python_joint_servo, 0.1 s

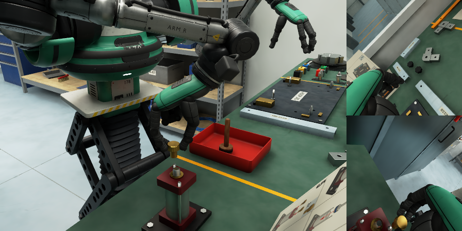R joints 109 23 -111 88 118 -113 -159, 408 -126 165, -1 -2 -100, -75 -66 2, 18, tips 14 28 124, 23 62 125, 6 60 124, -10 43 56, -22 42 51. L joints -15 52 61 130 74 -103 6, 315 447 258, 1 0 -100, -100 0 -1, 96, tips 15 12 123, 21 -106 124, 4 -106 125, -12 -107 122, -28 -104 102. Torso joints 319. Base. Camera 777 -443 435, -69 60 -40, 66 75 -2
right.servo_j([1.905, 0.397, -1.936, 1.542, 2.062, -1.965, -2.773])
right.gripper.move(0.018)
right.move_thumb(0.014, 0.028, 0.124)
right.move_index(0.023, 0.062, 0.125)
right.move_middle(0.006, 0.060, 0.124)
right.move_ring(-0.010, 0.043, 0.056)
right.move_little(-0.022, 0.042, 0.051)
left.servo_j([-0.256, 0.914, 1.059, 2.274, 1.288, -1.791, 0.104])
left.gripper.move(0.096)
left.move_thumb(0.015, 0.012, 0.123)
left.move_index(0.021, -0.106, 0.124)
left.move_middle(0.004, -0.106, 0.125)
left.move_ring(-0.012, -0.107, 0.122)
left.move_little(-0.028, -0.104, 0.102)
torso.move(0.319)
base.move(0.000, 0.000, 0.000)

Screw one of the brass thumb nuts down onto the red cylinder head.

right.servo_j([1.911, 0.419, -1.920, 1.555, 2.063, -1.957, -2.783])
right.gripper.move(0.003)
right.move_thumb(0.015, 0.039, 0.121)
right.move_index(0.023, 0.058, 0.123)
right.move_middle(0.006, 0.055, 0.122)
right.move_little(-0.021, 0.041, 0.051)
